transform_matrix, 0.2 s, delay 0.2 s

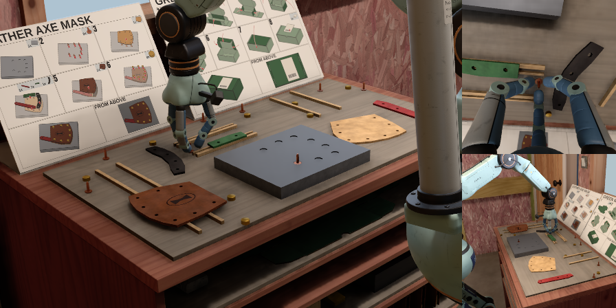R 550 144 30, 0 0 -100, 41 91 0, 18, tips 0 -17 146, 15 8 146, -15 8 146. Base. Camera -636 973 630, 72 -57 -40, -63 -77 -4
matrix: -0.911 0.412 -0.002 0.550 0.412 0.911 0.003 0.144 0.003 0.002 -1.000 0.030; gripper: 0.018; thumb: 0.000 -0.017 0.146; index: 0.015 0.008 0.146; middle: -0.015 0.008 0.146
base: 0.000 0.000 0.000

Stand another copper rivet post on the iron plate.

matrix: -0.911 0.412 -0.001 0.551 0.412 0.911 0.003 0.145 0.002 0.003 -1.000 0.028; gripper: 0.012; thumb: 0.000 -0.012 0.146; index: 0.011 0.006 0.146; middle: -0.011 0.006 0.146
